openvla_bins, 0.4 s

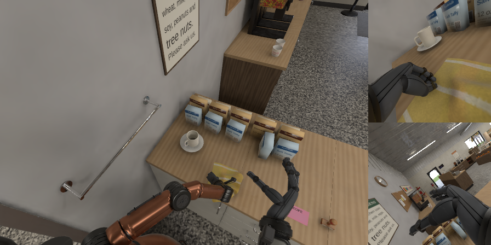R 213 115 463, -29 -77 56, 95 -32 5, 81, tips 13 -10 103, 18 89 104, 3 90 105, -11 90 102. L 189 343 1164, 24 28 93, 71 60 -37, 0, tips 14 -36 103, 20 -50 105, 5 -44 102, -8 -34 55. Camera 1147, -6 -62 -78

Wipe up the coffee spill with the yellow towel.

128 128 128 128 128 128 255 128 128 128 128 128 128 128 128 128 128 128 128 128 125 126 129 128 128 0 128 122 128 128 135 128 128 132 128 128 128 128
